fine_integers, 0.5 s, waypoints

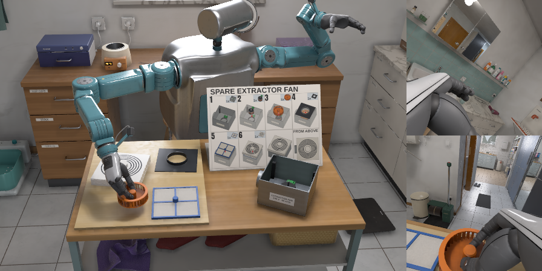R 536 -527 953, 28 44 -85, 84 -54 0, 7, tips 15 31 124, 15 63 125, 7 44 65. L 403 389 1310, 91 -40 -11, -41 -91 -5, 96, tips 15 12 123, 21 -106 124, 4 -106 125. Base. Camera 1605 -817 1818, -76 39 -52, 45 89 1
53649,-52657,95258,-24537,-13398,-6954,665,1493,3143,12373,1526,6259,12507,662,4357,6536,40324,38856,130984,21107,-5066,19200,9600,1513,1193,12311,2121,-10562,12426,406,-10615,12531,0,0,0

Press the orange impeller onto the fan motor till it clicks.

60800,-42815,101258,-23537,-14676,-6640,0,1604,4109,12088,1725,5261,12207,662,4457,6336,40321,38905,131031,21111,-5068,19195,9600,1513,1192,12312,2121,-10561,12426,406,-10614,12531,-10,-6,-1
